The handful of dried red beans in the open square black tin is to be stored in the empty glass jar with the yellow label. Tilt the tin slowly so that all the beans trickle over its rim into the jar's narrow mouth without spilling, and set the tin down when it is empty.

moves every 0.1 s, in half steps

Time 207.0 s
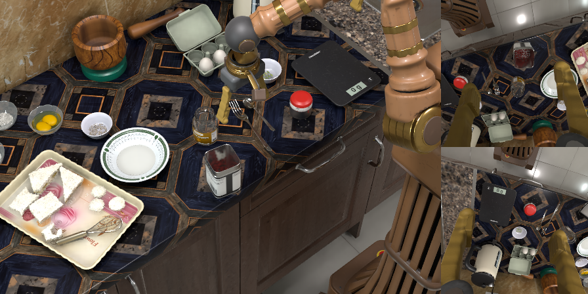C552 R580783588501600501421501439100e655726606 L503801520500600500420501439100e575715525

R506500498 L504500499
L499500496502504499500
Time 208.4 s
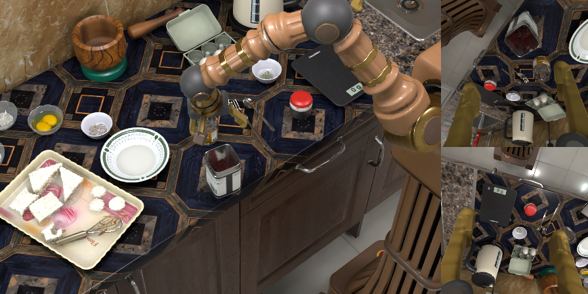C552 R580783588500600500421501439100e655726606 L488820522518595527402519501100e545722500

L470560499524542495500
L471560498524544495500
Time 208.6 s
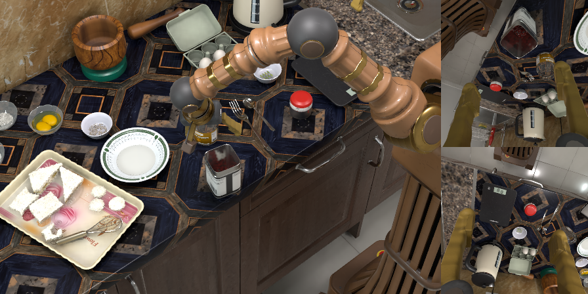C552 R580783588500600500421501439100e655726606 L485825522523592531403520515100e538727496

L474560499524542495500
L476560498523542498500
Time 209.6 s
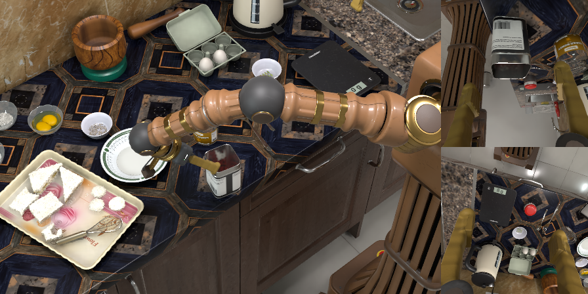C552 R580783588500600500421501439100e655726606 L477850523552578535434511574100e515764490

L507542497524542495500
L514538497522542496500
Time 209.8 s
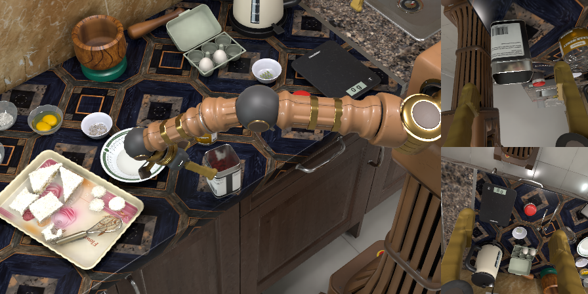C552 R580783588500600500421501439100e655726606 L477854523558574533444507582100e514773492

L518530497521538494500
L521520499516530496500
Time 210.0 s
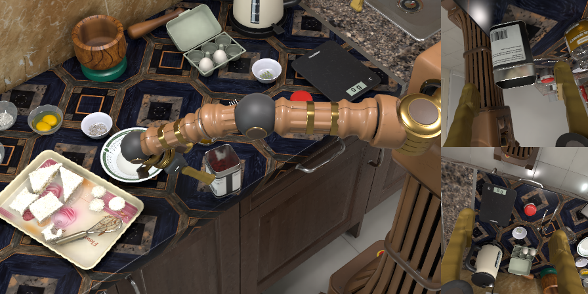C552 R580783588500600500421501439100e655726606 L477857523563572531453503588100e513781494

hold
L518500497
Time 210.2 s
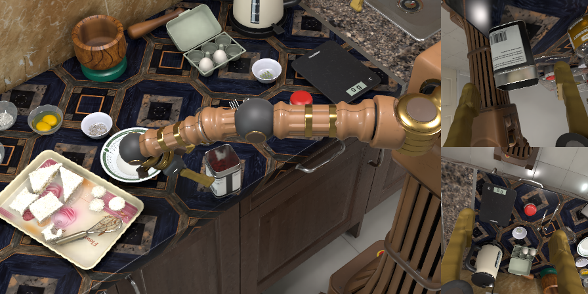C552 R580783588501600500421501439100e655726606 L477858523565570530458501591100e513786495

hold
L518494496500500500500
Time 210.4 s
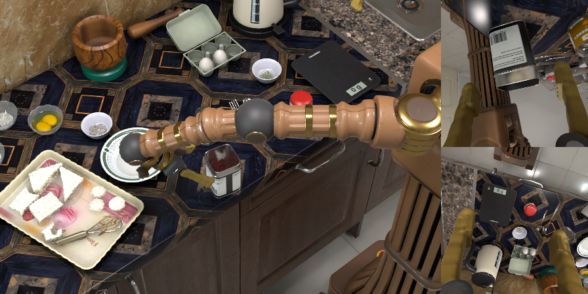C552 R580783588500600500421501439100e655726606 L477858523565570530458500591100e513787495

hold
hold
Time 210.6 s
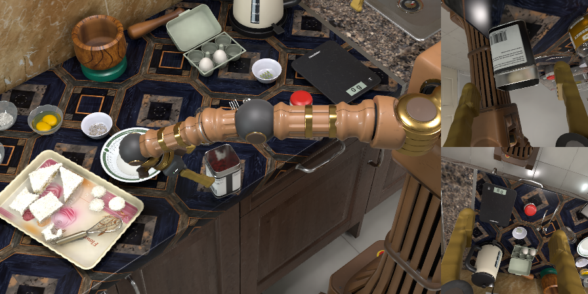C552 R580783588501600500421501439100e655726606 L478858523565570530458500591100e513787495

L516492496
hold
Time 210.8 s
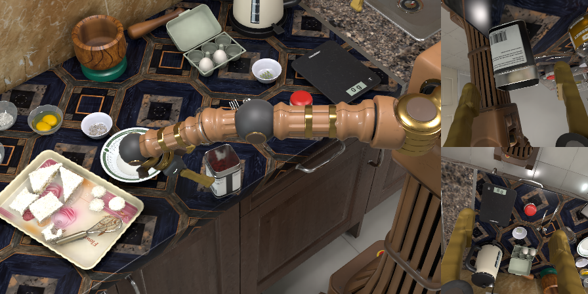C552 R580783588501600500421501439100e655726606 L477858523565570530458500591100e513787496

hold
L527510503499498503500
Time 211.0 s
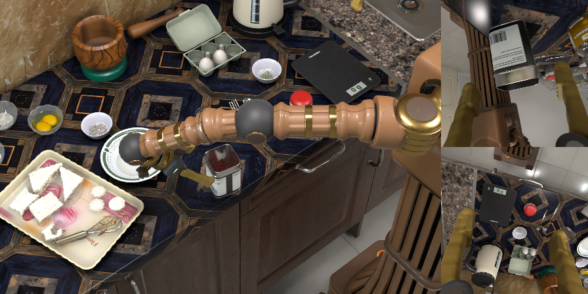C552 R580783588501600500421501439100e655726606 L477858523565570530458500591100e513787496

L540526509500496504500
L555540516
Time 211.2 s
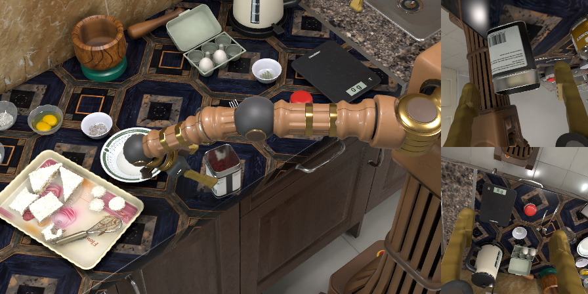C552 R580783588501600500421501439100e655726606 L480861525564571530457500590100e513785495

L560546518
L558550519
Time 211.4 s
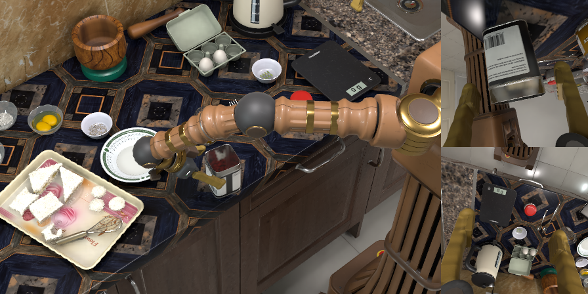C552 R580783588501600500421501439100e655726606 L485865527564571531457500590100e513782495

L554548518
L546542515500498500492
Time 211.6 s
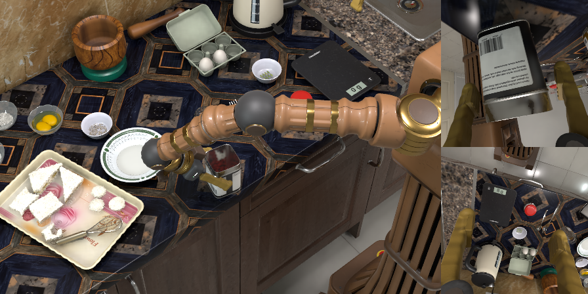C552 R580783588501600500421501439100e655726606 L489870529564571531457500590100e513781496

L538532511
L528522507
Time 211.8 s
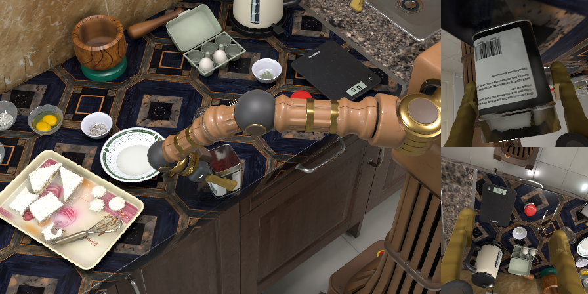C552 R580783588501600500421501439100e655726606 L492873530564571531456500590092e513781496

hold
hold
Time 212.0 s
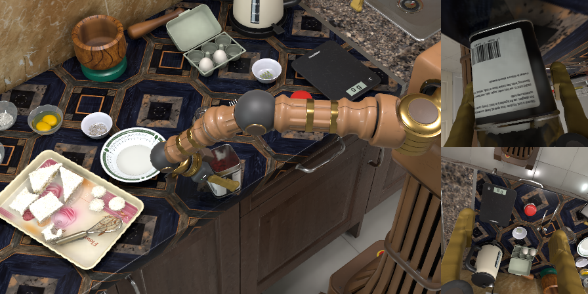C552 R580783588501600500421501439100e655726606 L492874530564570531456500590092e513782497

L506496498499500503500
L505496496499500503474
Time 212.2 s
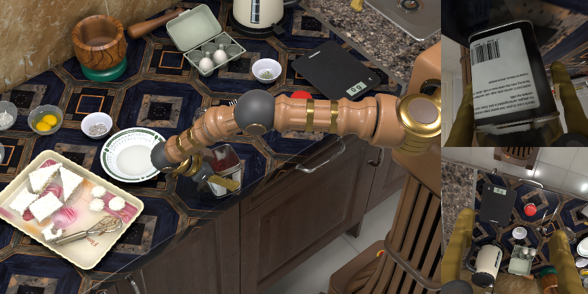C552 R580783588501600500421501439100e655726606 L493874530564571531456500590092e513782497

hold
hold
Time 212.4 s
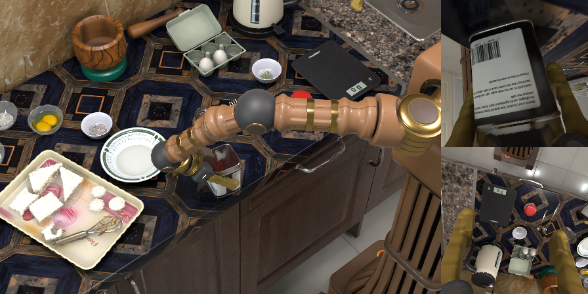C552 R580783588501600500421501439100e655726606 L493874530563571531456500590082e513781497

hold
hold
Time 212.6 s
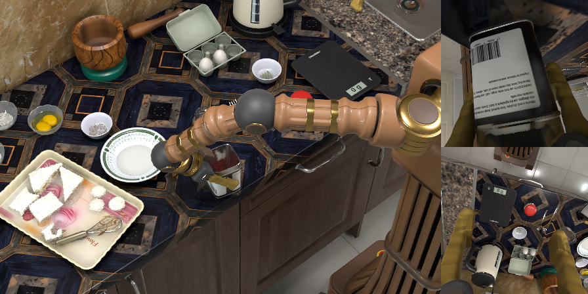C552 R580783588501600500421501439100e655726606 L493874530563571531456500590081e513781497

hold
hold
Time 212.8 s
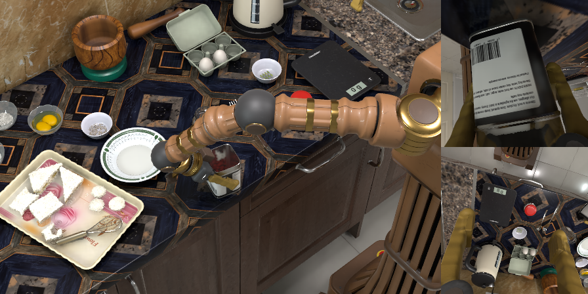C552 R580783588501600500421501439100e655726606 L493874530563571531456500590081e513781497

hold
hold
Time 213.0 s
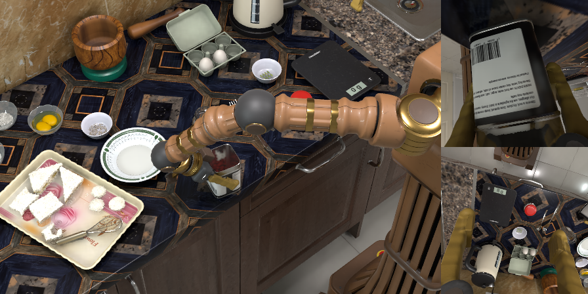C552 R580783588501600500421501439100e655726606 L493874530563571531456500590081e513781497

hold
L506494493
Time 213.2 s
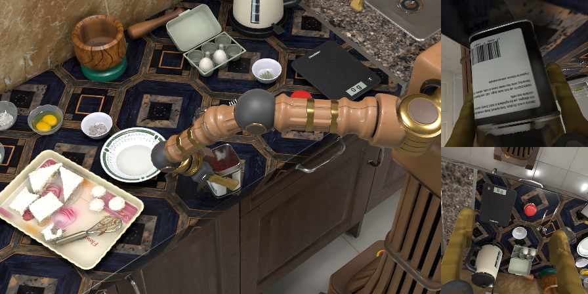C552 R580783588501600500421501439100e655726606 L493874530563571531456500590081e513781497

hold
Le502528527
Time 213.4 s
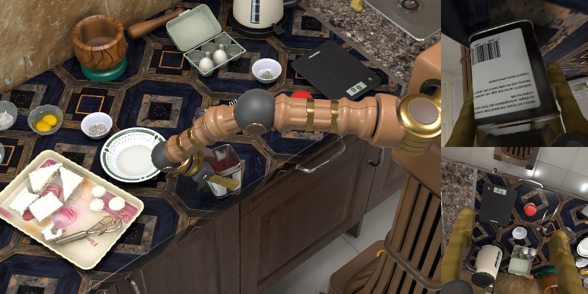C552 R580783588501600500421501439100e655726606 L493874530563571531456500590081e513781497

hold
hold
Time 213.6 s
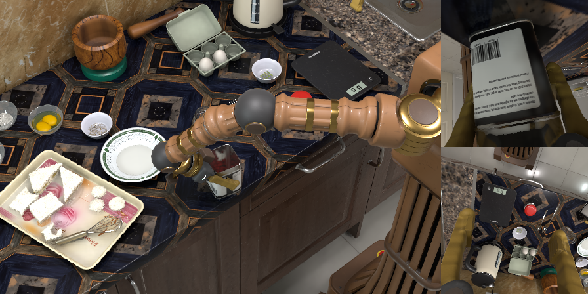C552 R580783588501600500421501439100e655726606 L493874530563571531456500590081e513781497

hold
hold
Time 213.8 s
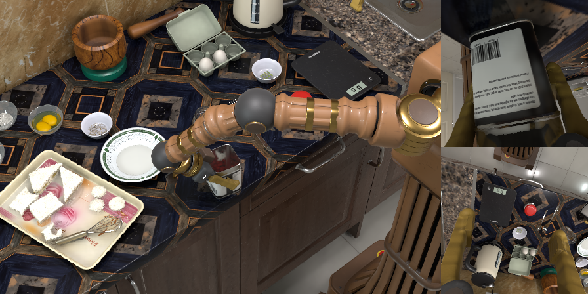C552 R580783588501600500421501439100e655726606 L493874530563571531456500590081e513781497

L505480496
L505460496
